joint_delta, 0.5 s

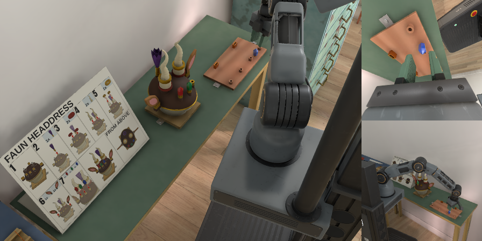R joints 74 62 67 8 59 -142, 238 -524 89, 8 16 -98, -89 45 0, 30. Torso joints 517. Base. Camera 32 754 1152, 24 -58 -78, -92 -38 0

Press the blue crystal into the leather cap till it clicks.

R498540480497483465500 B500500500
